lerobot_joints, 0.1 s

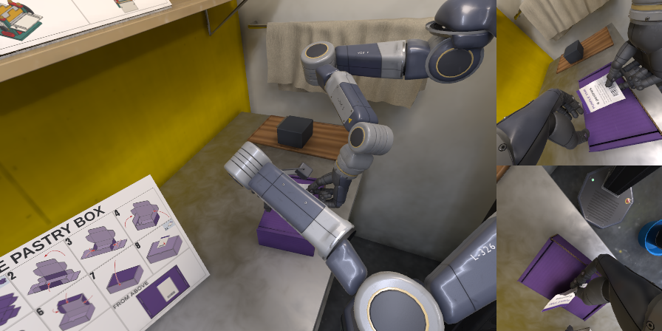R joints 17 83 -110 115 52 -86 -62, 408 -79 108, 86 -20 -47, -46 10 -88, 0, tips 13 43 124, 24 47 124, 6 64 124, -10 42 57, -22 41 51. L joints 16 64 -64 70 83 -77 -48, 513 -28 134, 0 0 -100, 3 100 0, 30, tips 15 -24 125, 21 -70 125, 4 -69 126, -12 -71 122, -27 -72 109. Torso joints 638. Base. Camera 459 470 640, 15 -78 -61, -99 -9 -12
{"right_j1.pos": 17.1, "right_j2.pos": 83.5, "right_j3.pos": -110.3, "right_j4.pos": 115.5, "right_j5.pos": 52.4, "right_j6.pos": -86.1, "right_j7.pos": -61.7, "right_grip.pos": 0, "right_thumb_x.pos": 12.7, "right_thumb_y.pos": 42.7, "right_thumb_z.pos": 123.5, "right_index_x.pos": 23.7, "right_index_y.pos": 46.5, "right_index_z.pos": 124.3, "right_middle_x.pos": 6.2, "right_middle_y.pos": 64.4, "right_middle_z.pos": 123.6, "right_ring_x.pos": -10.0, "right_ring_y.pos": 42.1, "right_ring_z.pos": 56.8, "right_little_x.pos": -21.7, "right_little_y.pos": 41.1, "right_little_z.pos": 51.5, "left_j1.pos": 15.9, "left_j2.pos": 63.9, "left_j3.pos": -64.5, "left_j4.pos": 69.8, "left_j5.pos": 83.3, "left_j6.pos": -76.7, "left_j7.pos": -47.9, "left_grip.pos": 32, "left_thumb_x.pos": 14.6, "left_thumb_y.pos": -24.3, "left_thumb_z.pos": 124.5, "left_index_x.pos": 20.8, "left_index_y.pos": -69.8, "left_index_z.pos": 125.3, "left_middle_x.pos": 4.1, "left_middle_y.pos": -69.4, "left_middle_z.pos": 125.5, "left_ring_x.pos": -12.4, "left_ring_y.pos": -70.6, "left_ring_z.pos": 121.8, "left_little_x.pos": -27.2, "left_little_y.pos": -72.3, "left_little_z.pos": 109.4, "t1.pos": 637.7, "forward.pos": 0.0, "left.pos": 0.0, "turn_left.pos": 0.0}

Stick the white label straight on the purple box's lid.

{"right_j1.pos": 17.4, "right_j2.pos": 83.3, "right_j3.pos": -110.7, "right_j4.pos": 115.2, "right_j5.pos": 52.0, "right_j6.pos": -85.6, "right_j7.pos": -61.9, "right_grip.pos": 0, "right_thumb_x.pos": 16.0, "right_thumb_y.pos": 49.1, "right_thumb_z.pos": 121.5, "right_index_x.pos": 22.7, "right_index_y.pos": 44.0, "right_index_z.pos": 123.0, "right_middle_x.pos": 6.2, "right_middle_y.pos": 64.2, "right_middle_z.pos": 123.4, "right_ring_x.pos": -10.4, "right_ring_y.pos": 41.5, "right_ring_z.pos": 57.1, "right_little_x.pos": -21.3, "right_little_y.pos": 41.1, "right_little_z.pos": 51.4, "left_j1.pos": 15.9, "left_j2.pos": 63.9, "left_j3.pos": -64.5, "left_j4.pos": 69.8, "left_j5.pos": 83.3, "left_j6.pos": -76.7, "left_j7.pos": -47.9, "left_grip.pos": 32, "left_thumb_x.pos": 14.8, "left_thumb_y.pos": -23.9, "left_thumb_z.pos": 124.6, "left_index_x.pos": 21.4, "left_index_y.pos": -69.9, "left_index_z.pos": 126.0, "left_middle_x.pos": 4.1, "left_middle_y.pos": -69.6, "left_middle_z.pos": 126.0, "left_ring_x.pos": -12.4, "left_ring_y.pos": -70.4, "left_ring_z.pos": 121.0, "left_little_x.pos": -27.2, "left_little_y.pos": -72.1, "left_little_z.pos": 109.4, "t1.pos": 637.7, "forward.pos": 0.0, "left.pos": 0.0, "turn_left.pos": 0.0}
